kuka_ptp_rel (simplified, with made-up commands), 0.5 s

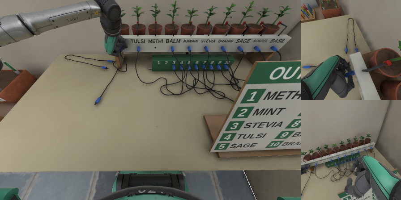R joints 97 82 -19 119 -75 107 -90, 363 -289 427, 21 61 -76, 83 -52 -19, 14, tips 17 26 106, 17 68 108, 6 43 74, -10 41 66, -22 39 60. L joints 107 33 -92 82 -110 85 -24, 673 138 127, 48 -42 -77, 0 -88 48, 0, tips 14 -37 104, 18 -59 109, 6 -45 62, -10 -43 56, -22 -41 51. Torso joints 177. Base. Head 0 43. Camera 169 1 409, 57 0 -82, 0 -100 0

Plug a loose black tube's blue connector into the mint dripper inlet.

R: PTP_REL {A1 0.17, A2 0.11, A3 0.18, A4 0.17, A5 0.25, A6 0.13, A7 0.17}
R: GRIP(14.4)
L: PTP_REL {A1 0.09, A2 1.69, A3 0.01, A4 2.92, A5 -0.16, A6 0.40, A7 1.17}
L: GRIP(0.4)
L: SET_thumb({thumb_x -3.8, thumb_y 13.3, thumb_z 9.9})
L: SET_index({index_x -3.8, index_y -15.7, index_z 13.5})
SET_base({forward 0.5, left -0.1, turn_left -0.07})
